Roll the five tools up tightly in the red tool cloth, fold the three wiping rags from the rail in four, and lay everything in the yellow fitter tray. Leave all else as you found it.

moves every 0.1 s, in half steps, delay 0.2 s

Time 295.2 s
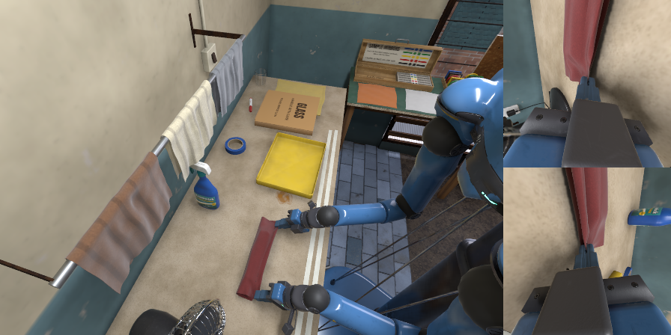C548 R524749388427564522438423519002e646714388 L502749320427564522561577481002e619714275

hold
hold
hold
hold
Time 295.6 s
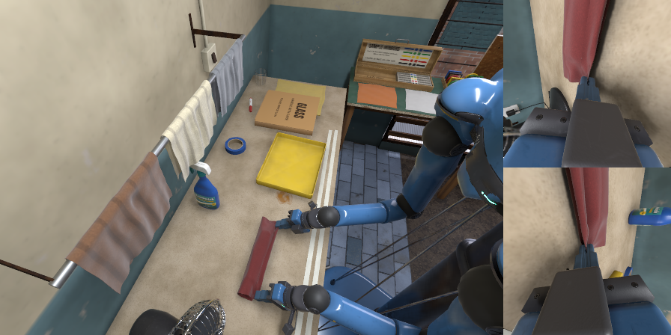C548 R524749388427564522438424519002e646714388 L502749320427564522561577481002e619714275

hold
hold
hold
R500500500500500500510 L500500500500500500510
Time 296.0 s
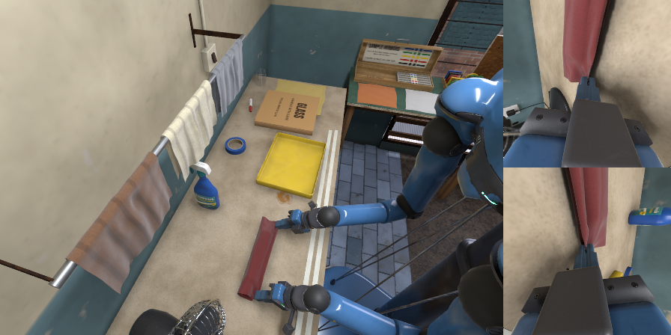C548 R524749388427564522438424519002e646715388 L502749320427564522561577481002e619714275

R500500500500500500505 L500500500500500500505
R500498500500500500507 L500500500500500500508
hold
hold
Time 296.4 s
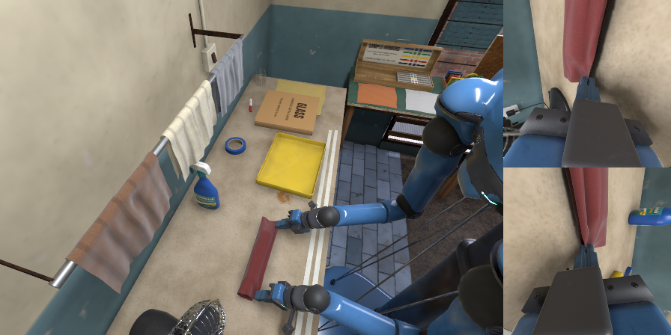C548 R524749388427565522438424519002e646715388 L502749320427564522561577481002e619714275

L500498500
hold
L500498500500500500497
hold
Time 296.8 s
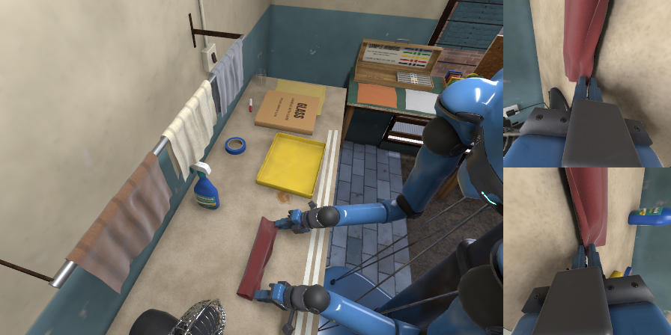C548 R524749388427564522438424519009e646715388 L502749320427564522561577481010e619714275

hold
hold
L500500500500500500505
hold
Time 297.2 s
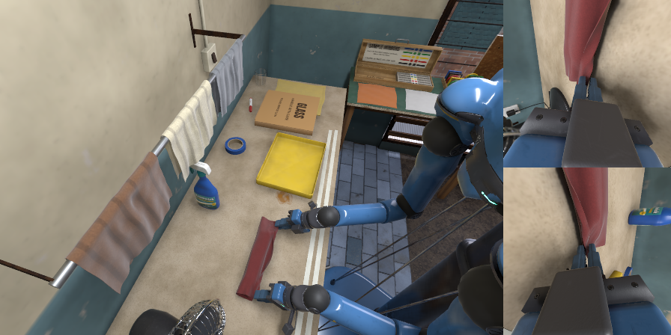C548 R524749388427564522438424519009e646715388 L502749320427564522561577481005e619714275

hold
hold
hold
R498498501500500500505 L500500500500500500506
hold
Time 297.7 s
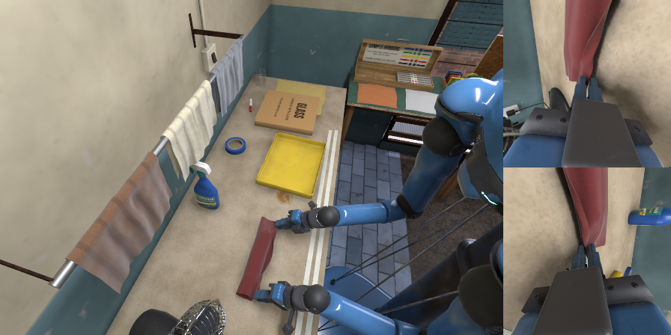C548 R524749388427564522438424519009e646715388 L502749320427564522561577481009e619714275

L500498500
hold
hold
hold
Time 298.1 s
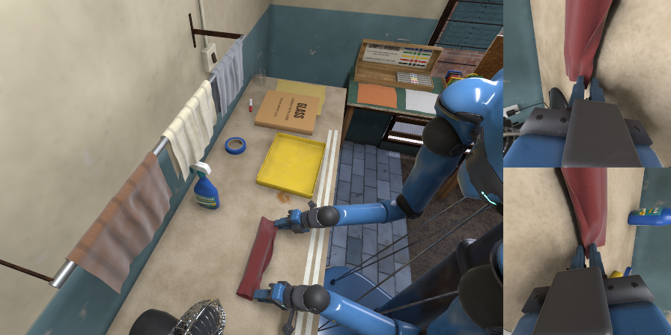C548 R524749388427564522438424519014e646715388 L502749320427564522561577481015e619714275

hold
R506498500 L506500498
R514498497500500500504 L513498495500500500504
R521496493 L521496493
R526494491500500500510 L527494493500500500510
R526488491499500496500 L529488492499500496500
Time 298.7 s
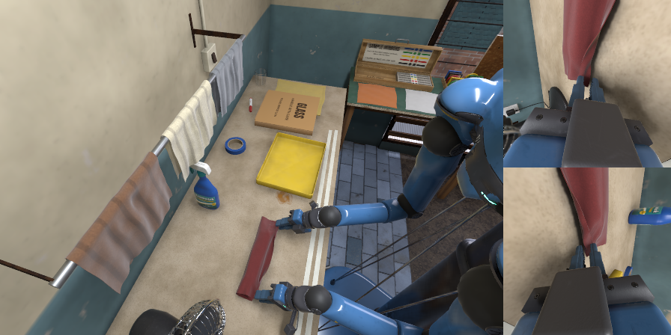C548 R527748388427564522438424519014e648714389 L505748319427564522562577481015e621714274

R524478490497500492513 L527476493497500492515
R519472489497500491500 L523472494497500491500
R514474491497500491500 L517474494496500489500
R507482495497500492500 L509482497
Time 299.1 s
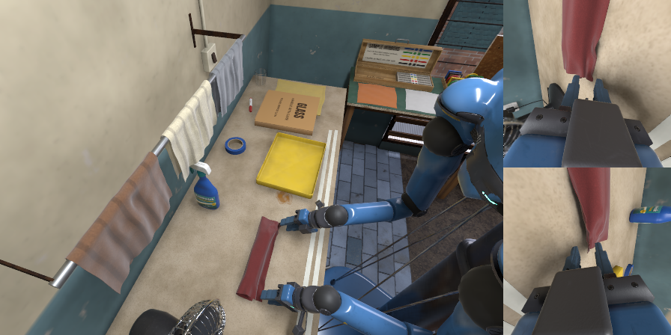C548 R532744385430568521435427520030e651714390 L511744317430568521565573480030e625713273

hold
hold
R494496494499500496512 L500490500
R487490488497500491525 L500478500501500502500
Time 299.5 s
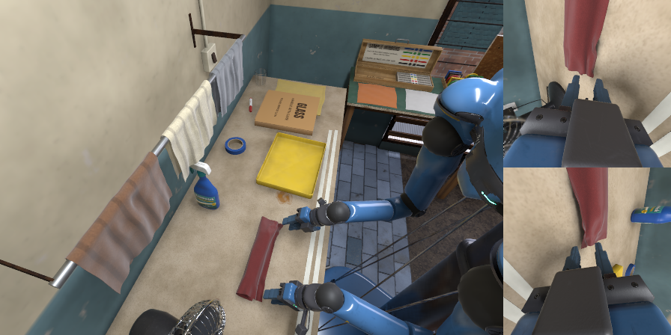C548 R533742385432571520432429521030e650714390 L512742317432570520567571479030e624713273

R480484479494500483500 L498462501502500506500
R473480471494502477537 L498448501503500509500
R466478463492502471500 L499434503504500511500
R463476460489500468530 L499426503505500513500
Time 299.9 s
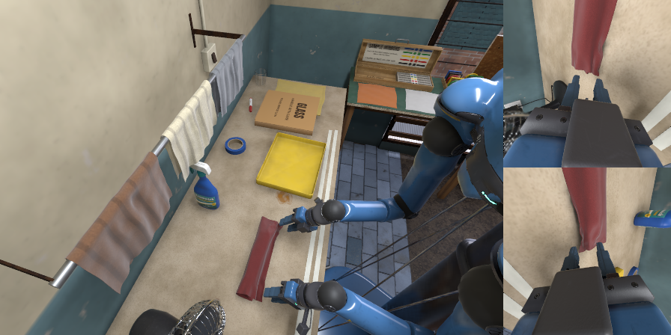C548 R529739380441579518425439524050e638715387 L512734317429567521564574480030e625713273

R463480460489500468500 L499424503505502515500
R461488461491502467506 L499422503505502515500
R458496458491502467500 L496418506506500517500
R456500454489500468505 L489414512507500521500
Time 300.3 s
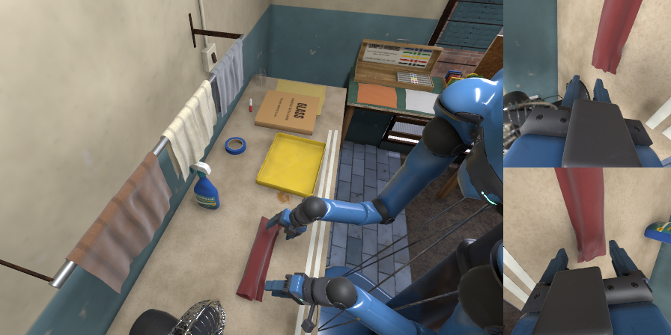C548 R521735372463592512413461529085e613714381 L512717317423559524556581483030e625713272

R454506453489500468500 L481410519509500525500
R454510453489502468504 L475406526507500527500
R461512461491500474500 L474408528507500527500
R471516472493500479500 L474414528509500525500
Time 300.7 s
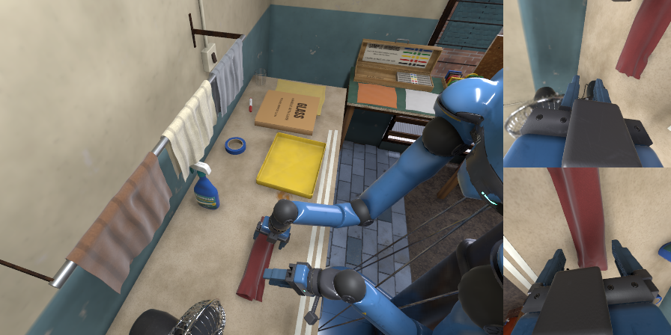C548 R510736361487599504406486531093e591705376 L508697321413542527540591487030e619714274

R481524483495500487500 L474420528508500523500
R490530491497500492500 L476426529506500523500
R496530495 L479440526505500520500
R497524499497500499500 L483458519505500513500
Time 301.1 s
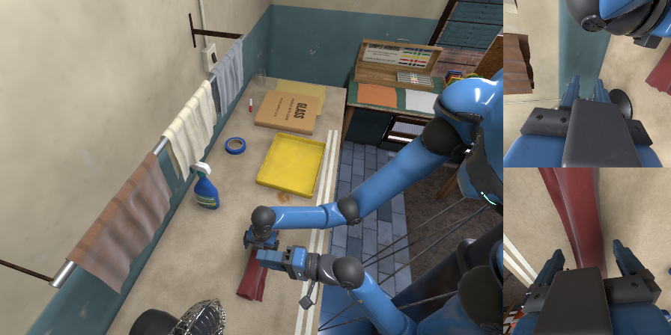C548 R506742357499600501405499532094e582700374 L502679327407524529523597493030e609715278

R499514498 L491478510503500508500
hold
R500500500
L502500499
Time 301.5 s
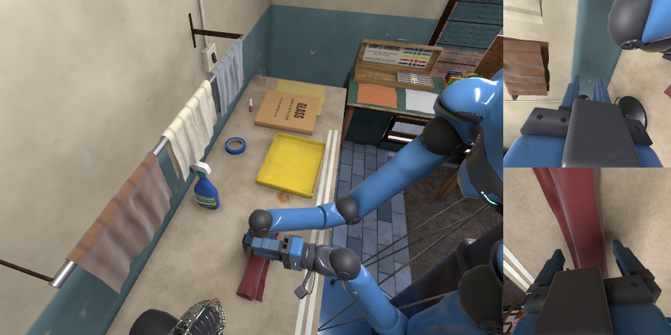C548 R505745356500600500405500532094e582700374 L500673330406518529517598495030e605716281

hold
R500506500
R500514500
R502520499
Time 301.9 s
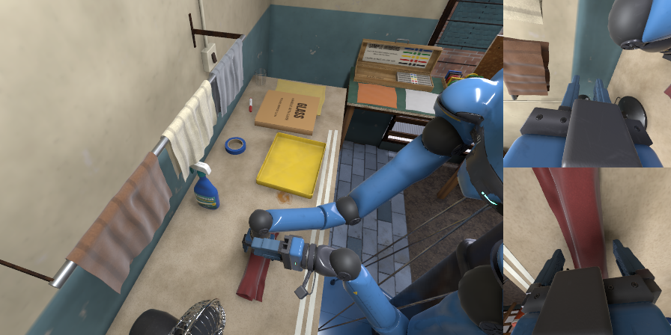C548 R505746356500600500405500532094e582700374 L500673330406518529517598495030e606716281

R502524499
R500522500
R500514500500500500497
R500508500
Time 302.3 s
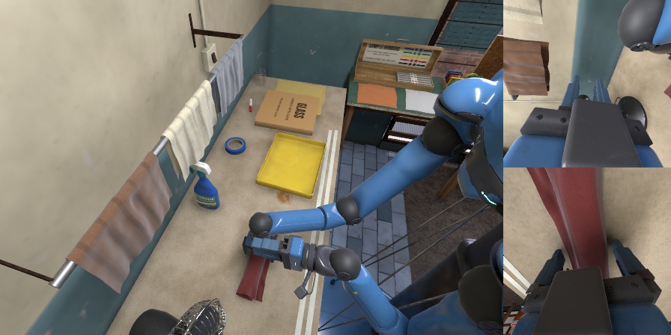C548 R505751356500600500405500532094e583700374 L500673330406518529517598495030e606716281

R498502501
R496500501
R494500502
R496500501500500500497
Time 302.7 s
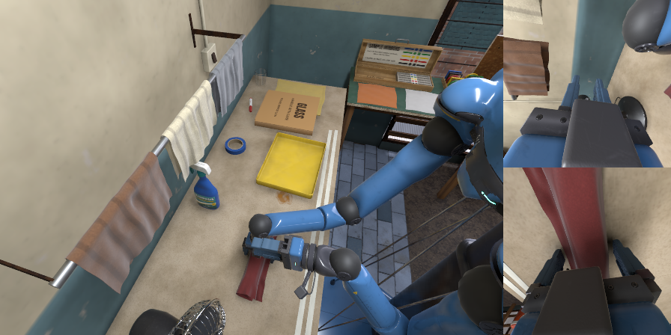C548 R505752356500600500405500532091e583700374 L500673330406518529517598495030e606716281

hold
R499500503500500500497
hold
R500498500500500500497
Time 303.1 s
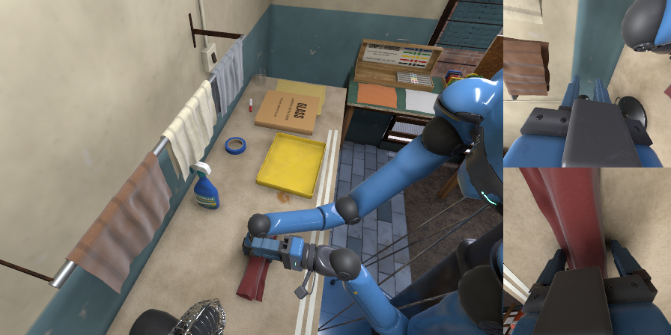C548 R504752357500600500405500532085e582700374 L500673330406518529517598495030e606716281

hold
R500500500500500500497
R500500500
R500500500500500500497
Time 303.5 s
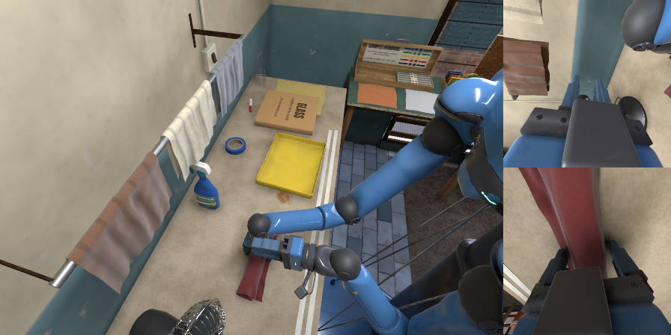C548 R504752357500600500405500532079e582700374 L500673330406518529517598495030e606716281

hold
R500500500500500500497
hold
R500498500501500502497
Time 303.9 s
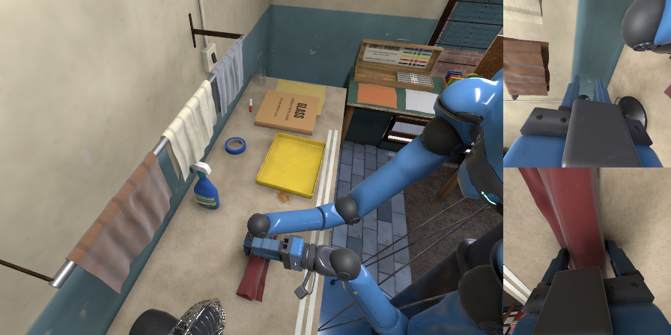C548 R504752357500600500405500532073e582700374 L500673330406518529517598495030e606716281

hold
R502500499500500500497
hold
R500500500500500500497
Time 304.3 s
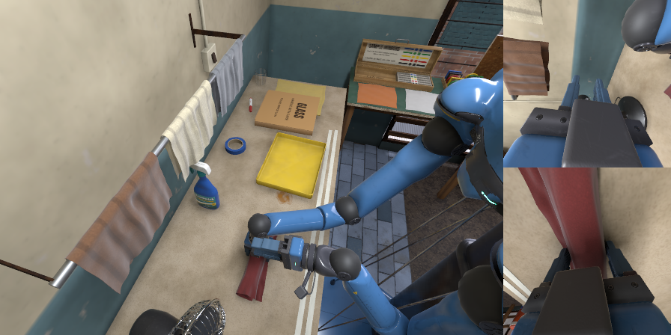C548 R504752357500600500405500532067e582700374 L500673330406518529517598495030e606716281

hold
R500498500500500500497
hold
R500500500500500500497
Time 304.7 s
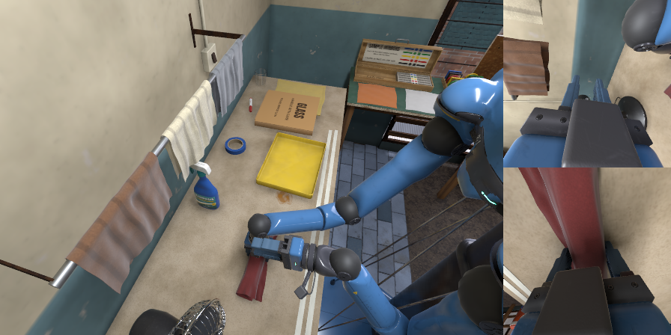C548 R504752357500600500405500532061e582700374 L500673330406518529517598495030e606716281

hold
hold
R500498500500500500497
hold
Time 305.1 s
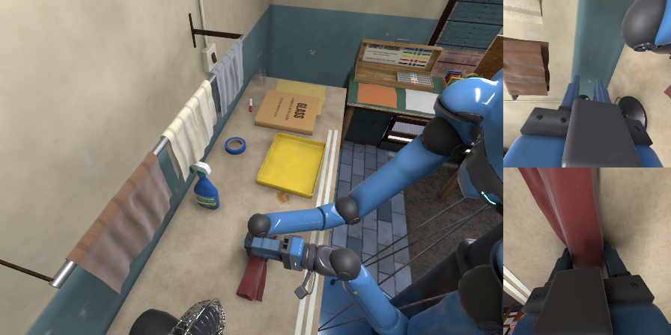C548 R504752357500600500405500532058e582700374 L500673330406518529517598495030e606716281

R500498500500500500497
hold
R500498500500500500497
hold
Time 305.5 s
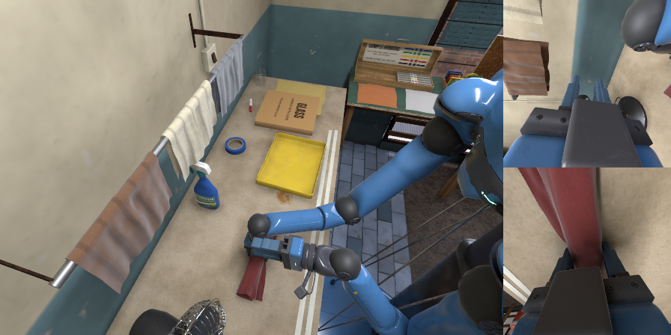C548 R504752357500600500405500532055e582700374 L500673330406518529517598495030e606716281

R500500500500500500497
hold
R500500500500500500497
hold
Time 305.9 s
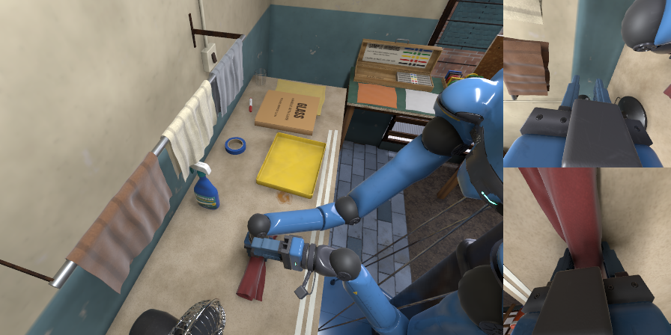C548 R504752357500600500405500532053e582700374 L500673330406518529517598495030e606716281

hold
R500498500500500500497
hold
hold
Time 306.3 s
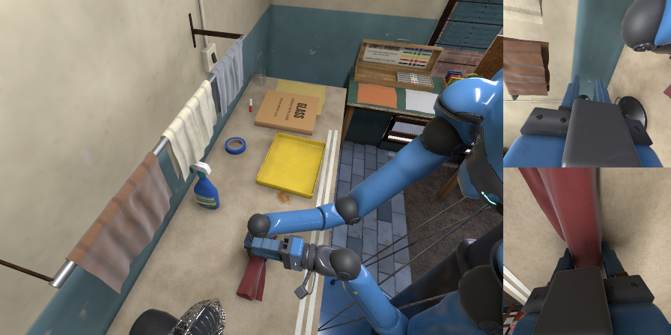C548 R504752357500600500405500532053e582700374 L500673330406518529517598495030e606716281

hold
R500498500500500500497
R502498499500500500497
hold
